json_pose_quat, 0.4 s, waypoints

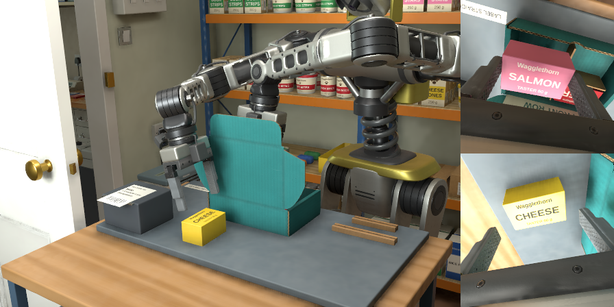R 566 -90 969, -5 26 -96, -98 -19 0, 104. L 360 -111 1001, 12 -8 -99, -17 98 -10, 87. Base. Camera 1268 749 1390, -66 -69 -29, -72 70 -4
{"right": {"position": [0.566, -0.090, 0.969], "rotation": [0.085, -0.766, 0.629, 0.103], "gripper": 0.104}, "left": {"position": [0.360, -0.111, 1.001], "rotation": [0.058, -0.087, 0.994, -0.045], "gripper": 0.087}, "base": [0.000, 0.000, 0.000]}

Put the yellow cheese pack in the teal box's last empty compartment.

{"right": {"position": [0.567, -0.090, 0.959], "rotation": [0.084, -0.764, 0.631, 0.101], "gripper": 0.100}, "left": {"position": [0.360, -0.110, 1.002], "gripper": 0.083}}
